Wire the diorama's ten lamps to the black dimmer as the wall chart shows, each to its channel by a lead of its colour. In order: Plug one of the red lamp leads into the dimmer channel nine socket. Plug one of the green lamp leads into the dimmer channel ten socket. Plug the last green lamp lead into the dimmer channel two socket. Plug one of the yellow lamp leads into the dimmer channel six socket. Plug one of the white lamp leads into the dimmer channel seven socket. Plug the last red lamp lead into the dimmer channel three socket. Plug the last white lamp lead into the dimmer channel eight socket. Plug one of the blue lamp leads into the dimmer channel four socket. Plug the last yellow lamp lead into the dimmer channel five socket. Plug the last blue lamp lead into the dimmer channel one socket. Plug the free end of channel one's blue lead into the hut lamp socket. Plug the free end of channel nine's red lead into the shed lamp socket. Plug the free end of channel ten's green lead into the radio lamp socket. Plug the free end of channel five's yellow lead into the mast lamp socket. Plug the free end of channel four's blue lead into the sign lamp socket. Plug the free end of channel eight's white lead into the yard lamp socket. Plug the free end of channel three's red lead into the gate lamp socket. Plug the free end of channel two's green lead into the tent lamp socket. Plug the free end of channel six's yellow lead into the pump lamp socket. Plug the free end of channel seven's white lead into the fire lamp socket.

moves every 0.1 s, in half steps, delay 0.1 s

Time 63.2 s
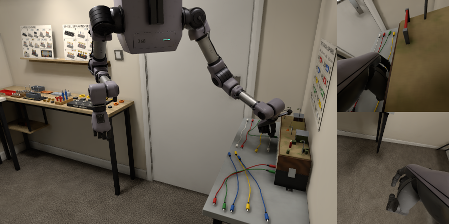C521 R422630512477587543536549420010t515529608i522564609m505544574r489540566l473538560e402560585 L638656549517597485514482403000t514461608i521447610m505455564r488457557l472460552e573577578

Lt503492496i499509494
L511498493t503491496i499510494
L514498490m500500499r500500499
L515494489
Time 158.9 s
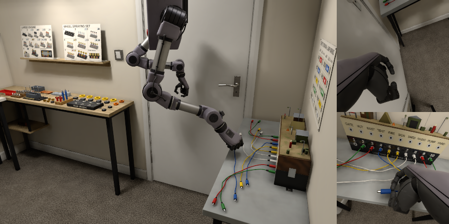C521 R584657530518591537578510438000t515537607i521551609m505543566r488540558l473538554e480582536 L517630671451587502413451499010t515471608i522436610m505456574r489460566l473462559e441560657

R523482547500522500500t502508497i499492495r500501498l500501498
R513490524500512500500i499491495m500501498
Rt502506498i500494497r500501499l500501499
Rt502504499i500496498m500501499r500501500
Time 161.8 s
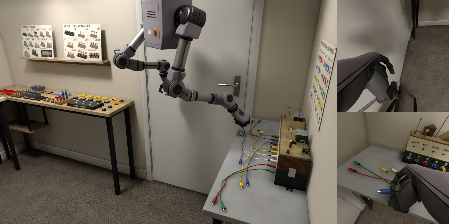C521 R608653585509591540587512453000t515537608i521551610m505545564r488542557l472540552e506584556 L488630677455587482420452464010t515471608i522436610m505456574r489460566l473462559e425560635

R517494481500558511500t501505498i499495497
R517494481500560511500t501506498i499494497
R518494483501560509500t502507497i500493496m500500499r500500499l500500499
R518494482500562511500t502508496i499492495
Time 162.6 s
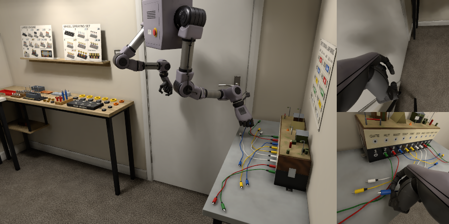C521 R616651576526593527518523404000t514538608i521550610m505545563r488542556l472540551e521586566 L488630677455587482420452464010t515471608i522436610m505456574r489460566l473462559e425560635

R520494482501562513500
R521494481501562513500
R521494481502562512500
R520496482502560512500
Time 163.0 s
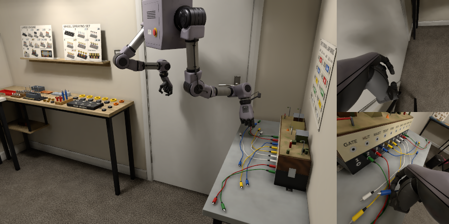C521 R620650571528595514467523409000t514538608i521550610m505544563r488542556l472540551e540586568 L488630677455587482420452464010t515471608i522436610m505456574r489460566l473462559e425560635

R525504482502556512500
R530510480501554509500
R532516481500544504500
R529520486501530503500
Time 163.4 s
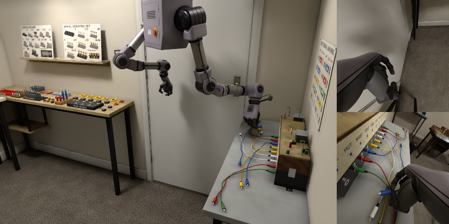C521 R625651568525597505434521428000t514538608i521550610m505544563r488542556l472540551e552584568 L488630677455587482420452464010t515471608i522436610m505456574r489460566l473462559e425560635

R518514494502516501500
R507504499
Rt503508496i499492495
Rt503505498i500494497r500501499
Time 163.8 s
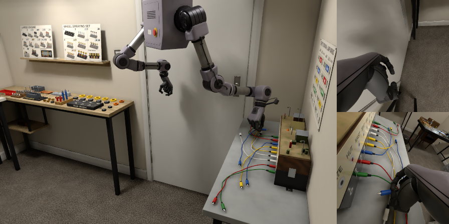C521 R629653566525597502424521438000t514538608i521550610m505544563r488542556l472540551e560582567 L488630677455587482420452464010t515471608i522436610m505456574r489460566l473462559e425560635

Rt503504498i500495497r500501500
Rm500500501r500500501l500499501
Rt502505498
hold
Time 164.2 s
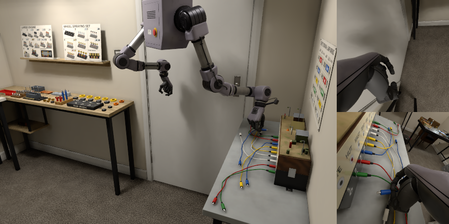C521 R629653566525597502424521438000t514537609i521551610m505544563r488543556l472540551e559582567 L488630677455587482420451464010t515471608i522436610m505456574r489460566l473462559e425560635

hold
hold
hold
R516504492504510502500
R533510483508518501500
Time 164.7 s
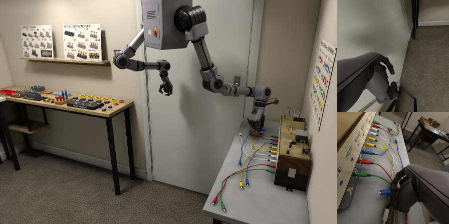C521 R629654566525597502424521439000t514537609i521550610m505545564r488543557l472540552e561581567 L488630678455587482420451464010t515471608i522436610m505456574r489460566l473462559e425560635

R544510477506514500500
R541510478m500500501r500499501l500500501
R532506485m500500502
R524502488r500499502l500500502
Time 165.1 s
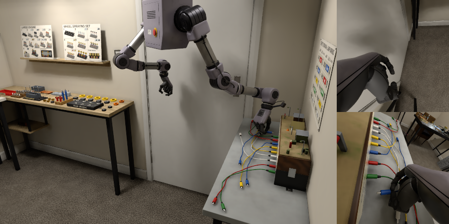C521 R638656561525597503419523446000t514537609i521551610m505544564r488542557l472540552e572577566 L488630678455587482420452464010t515471608i522436610m505456574r489460566l473462559e425560635

R516500493m500500502l500499501
R514500493m500500501
R514500493m500500499r500500499l500500499
R514500493
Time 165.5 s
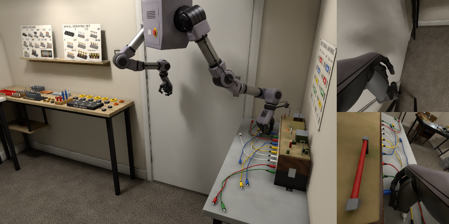C521 R641656560527596503420524445000t514537609i521551610m505544566r488541559l473539553e573576566 L488630678455587482420451464010t515471608i522436610m505456574r489460566l473462559e425560635

R511500494
R514498493r500501499
Rt502507497i499493496m500500499l500501499
Ri499491495m500500498r500501499
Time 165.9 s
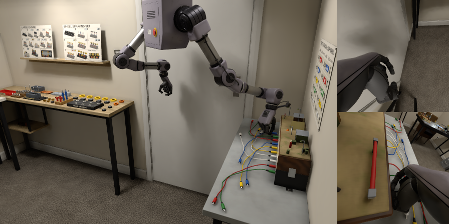C521 R643656560527596502420523445000t514538608i521552611m505544565r488542557l472539552e576574567 L488630678455587482420451464010t515471608i522436610m505456574r489460566l473462559e425560635

Rt503507496i499491494
Rt503508496i499490494
Ri499490493
R507498494t503509496i499489493
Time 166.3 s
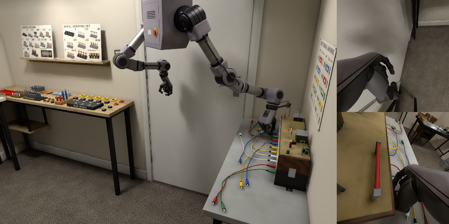C521 R643656559526596501420522444000t513538608i521552611m505544563r488543557l472540552e576574567 L488630678455587482420451464010t515471608i522436610m505456574r489460566l473462559e425560635

R511498494t503509495r500500499l500500499
R518498494
R520498493
R522494489
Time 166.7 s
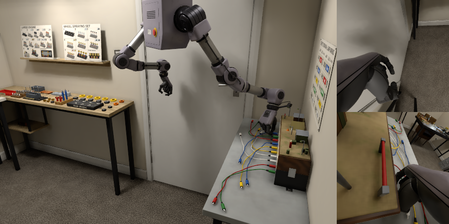C521 R643656560525597502419522445000t513539608i521552611m505544563r488543556l472540551e578573568 L488630678455587482421451464010t515471608i522436610m505456574r489460566l473462559e425560635

R522492489
R523490492
R520492493
hold
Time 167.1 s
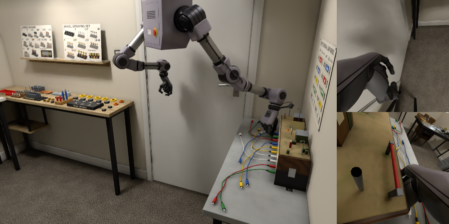C521 R645656559524597503419522445000t512540607i521552611m505544563r488543556l472540551e580571568 L488630678455587482421451464010t515471608i522436610m505456574r489460566l473462559e425560635

R518490494
R518488494
hold
hold
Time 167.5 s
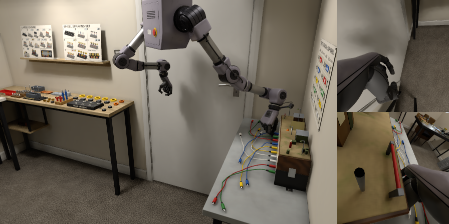C521 R645656559524597503419521445000t512540607i521552611m505544563r488543556l472540551e581571568 L488630678455587482421451464010t515471608i522436610m505456574r489460566l473462559e425560635

R508494497501500498500
R498498499500500500500t504503498i499494495m500500502r500499502l500499502
R497500501t504495500i501504498m500500506r500499505l500499504
R497496503t503490501i501511499m500501508r500497507l501498508
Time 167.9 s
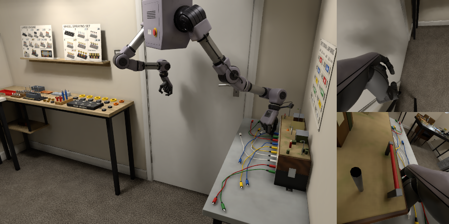C521 R644656559523597503419521445000t513538608i521553610m505544566r488542558l472539553e580571568 L488630678455587482420451464010t515471608i522436610m505456574r489460566l473462559e425560635

R486478507500498500500t502490501i501512500m500500506r500498507
R468462515500492500500t502492501m500499505r500499505
R434462529500480500500t500497500i500503500
R416466541501466498500t499500500
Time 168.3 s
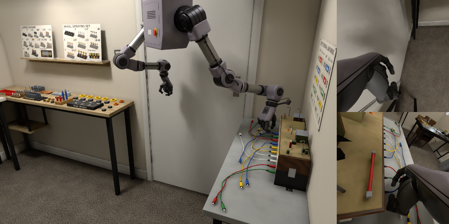C521 R640650561524597504422521442011t516528608i522564610m505544573r489540565l473538559e573576566 L488630677455587482420451464010t515471608i522436610m505456574r489460566l473462559e425560635

R454472548509454493500t499501500m500500501r500500501
R508470549516446487500t500501500
R531470545517444485500
R522472541517440485500
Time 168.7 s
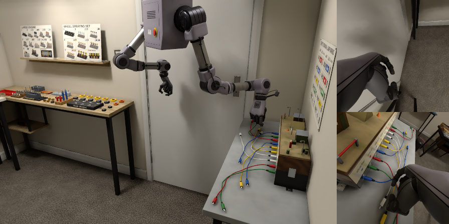C521 R634643572526594520448531421010t515529608i522564610m505543574r489540566l473538559e556583566 L488630677455587482420452464010t515471608i522436610m505456574r489460566l473462559e425560635

R506472537514434486500
R496472531511428485500
R481476525505426487500
R468482515502428490500
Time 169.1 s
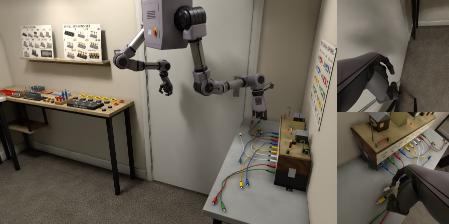C521 R634637580520589541496542410010t515529608i522564610m505543574r489540566l473538559e547585565 L488630678455587482420451464010t515471608i522436610m505456574r489460566l473462559e425560635

R456486508499428493500
R444492499494430493500
R432496491492428494500
R422500485490430498500
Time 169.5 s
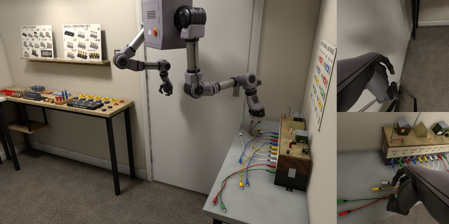C521 R623634581501590544545539420010t515529608i522564610m505543574r489540566l473538559e533587560 L488630678455587482420451464010t515471608i522436610m505456574r489460566l473462559e425560635

R412502477488430502500
R406504472488430504500
R398504464485430505500
R393504460484430507500
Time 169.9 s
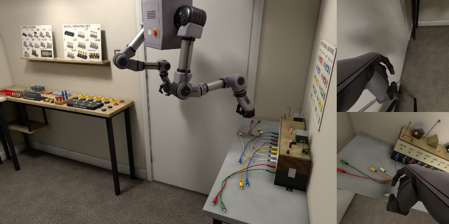C521 R603635575480593531580534449010t515529608i522564610m505543574r489540566l473538559e516586553 L488630677455587482420451464010t515471608i522436610m505456574r489460566l473462559e425560635

R384502456485430509500
R381498453487430512500
R378494450488430513500
R374490448488428514500
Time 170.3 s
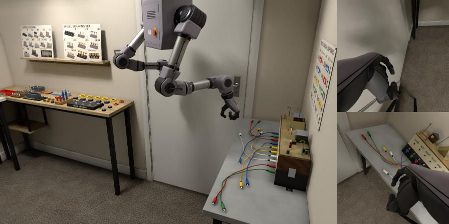C521 R574635563463593502593537498010t515529608i522564610m505543574r489540566l473538559e491575540 L488630678455587482420451464010t515471608i522436610m505456574r489460566l473462559e425560635

R380486450489434515500
R394484458493442517500
R421484467495458513500
R445488477498470510500
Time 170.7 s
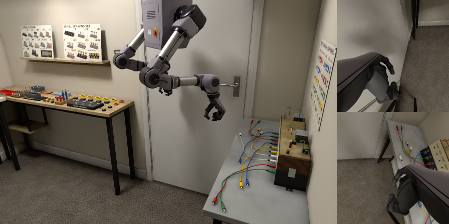C521 R553632554458589481583546531010t515529608i522564610m505543574r489540566l473538559e479565533 L488630677455587482420451464010t515471608i522436610m505456574r489460566l473462559e425560635

R472494489500484506500
hold
R500500500
hold
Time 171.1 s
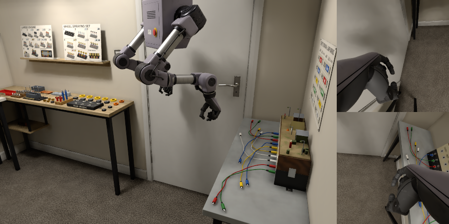C521 R548630551458587476578549539010t515529608i522564610m505543574r489540566l473538559e474560530 L488630677455587482420451464010t515471608i522436610m505456574r489460566l473462559e425560635

hold
B500499496
B499496489
B498493482
B497490474
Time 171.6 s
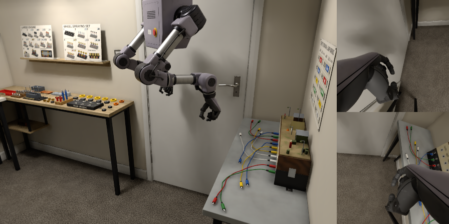C521 R547630550457587477579549537010t515529608i522564610m505543574r489540566l473538559e474560530 L489630677455587483420452465010t515471608i522436610m505456574r489460566l473462559e425560635

B497488467
B496486460
B495484453
B494481448
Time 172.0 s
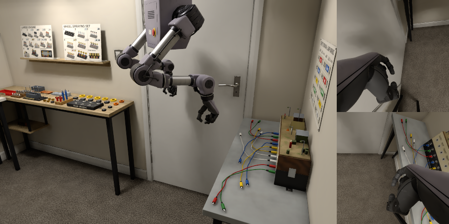C521 R542630539455587482583549528010t515529608i522564610m505543574r489540566l473538559e465560527 L499630672453587488417451474010t515471608i522436610m505456574r489460566l473462559e431560637

B493479442
B493477435
B492476430
R500500500 B492475428
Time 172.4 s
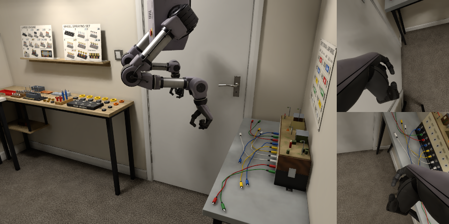C521 R532630524453587489586549515010t515529608i522564610m505543574r489540566l473538559e455560524 L510630662451587496414451487010t515471608i522436610m505456574r489460566l473462559e437560639

B491473424
B491472421
B490471419
B490471418
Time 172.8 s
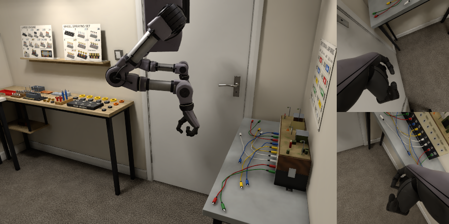C521 R514630507451587500587549495010t515529608i522564610m505543574r489540566l473538559e439560524 L524630646452587507413451507010t515471608i522436610m505456574r489460566l473462559e448560639

B490471416
B490471416
B490471418
B490470417
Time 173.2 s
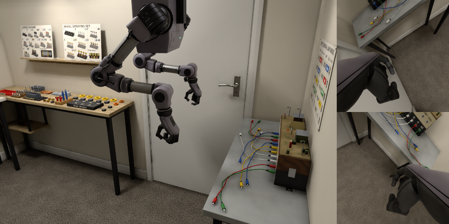C521 R487630491453587514582549471010t515529608i522564610m505543574r489540566l473538559e418560529 L535630622456587520418451531010t515471608i522436610m505456574r489460566l473462559e461560637

B491471418
B491472421
B492474426
B492475430
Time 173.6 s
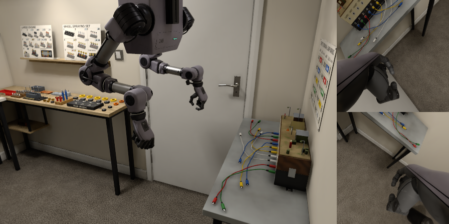C521 R464630485457587523574549454010t515529608i522564610m505543574r489540566l473538559e407560535 L539630602461587529427451548010t515471608i522436610m505456574r489460566l473462559e469560633

B492477433
B493478438
B494480444
B495482451
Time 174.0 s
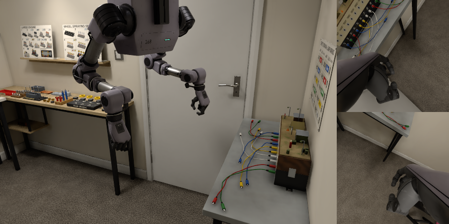C521 R441630484463587532564549440010t515529608i522564610m505543574r489540566l473538559e396560545 L539630584467587536438451562010t515471608i522436610m505456574r489460566l473462559e476560628

B495485457
B496487463
B497490471
B498492478
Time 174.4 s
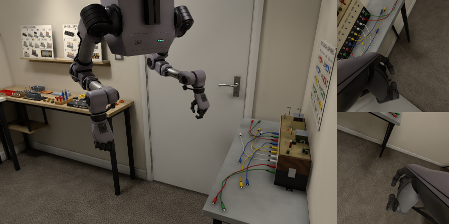C521 R425630485468587537554549432010t515529608i522564610m505543574r489540566l473538559e389560553 L536630570473587541448451570010t515471608i522436610m505456574r489460566l473462559e481560623

B499495485
hold
hold
hold
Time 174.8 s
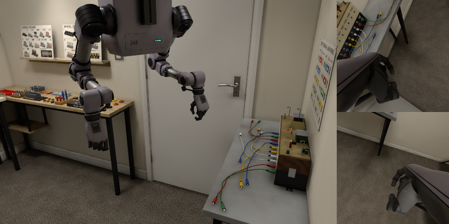C521 R422630486469587538552549430010t515529608i522564610m505543574r489540566l473538559e388560555 L535630567475587541450451572010t515471608i522436610m505456574r489460566l473462559e482560622

hold
L514512485497490498500
L530526467493478493500
L554542442486466489500
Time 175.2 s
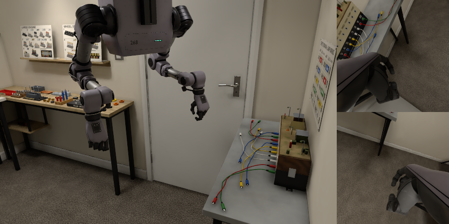C521 R422630486469587538552549430010t515529608i522564610m505543574r489540566l473538559e388560554 L536631566474588540448452571010t515471608i522436610m505456574r489460566l473462559e483561621

L574552422480454487500
L596556402472444484500
L605552392466442486500
L610542388461442487500
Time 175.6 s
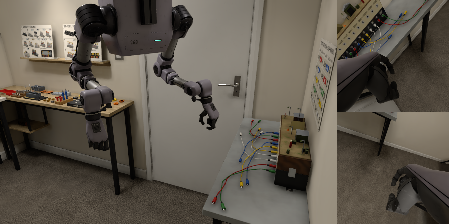C521 R422630486469587538552549430010t515529608i522564610m505543574r489540566l473538559e388560555 L552642549472594518423467555010t515471608i522436610m505456574r489460566l473462559e492571612

L614530385458442487500
L609518392459448490500
L594510406464456493500
L571514429470468495500
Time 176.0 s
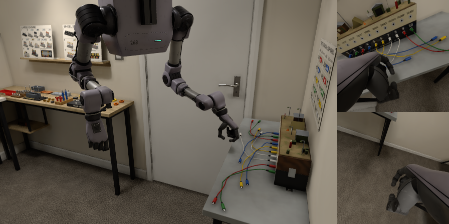C521 R422630486469587538552549430010t515529608i522564610m505543574r489540566l473538559e388560555 L578649521480595476404486523010t515471608i522436610m505456574r489460566l473462559e509583594

L547522452479480496500
L524528477489488498500
L508524491
L500516500
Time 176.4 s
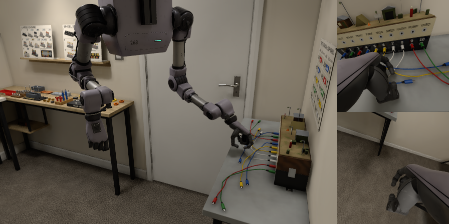C521 R422630486469587538552549430010t515529608i522564610m505543574r489540566l473538559e388560555 L587653512486591462401489511010t515471608i522436610m505456574r489460566l473462559e513585588

L500506500
hold
hold
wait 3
L496514488498496499500
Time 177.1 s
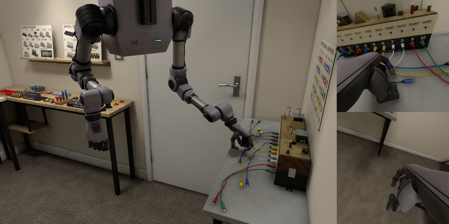C521 R422630486469587538552549430010t515529608i522564610m505543574r489540566l473538559e388560554 L587655512486591462401490511010t515471608i522436610m505456574r489460566l473462559e513585587

L491530477498494499500
L489538472500494500500
L492540476500494500500
L495532485
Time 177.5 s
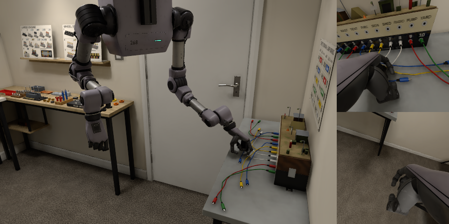C521 R422630486469587538552549430010t515529608i522564610m505543574r489540566l473538559e388560555 L586661507488591461401490507010t515471608i522436610m505456574r489460566l473462559e512586580

L496524495500498500500
hold
L499506502
Li500499500
